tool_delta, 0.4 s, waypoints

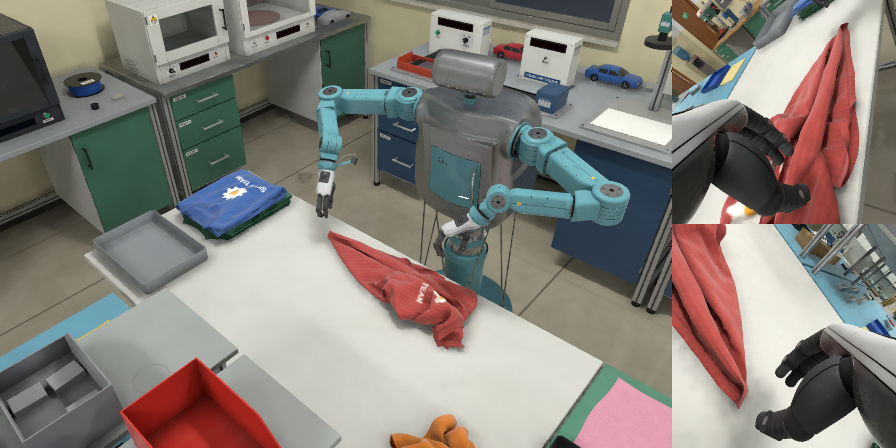R -77 1104 1550, -1 100 -3, -31 -3 -95, 42, tips 15 18 125, 21 75 125, 4 75 125. L 296 1072 1272, -5 100 -1, 100 5 6, 35, tips 15 -22 124, 21 -72 126, 5 -72 125. Base. Camera 1204, -3 60 80, 100 4 0

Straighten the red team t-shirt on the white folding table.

R521518547503500521501t500500500i500500500m500500500 L514496564494502552501t500501500i500500500m500499500 B500500500
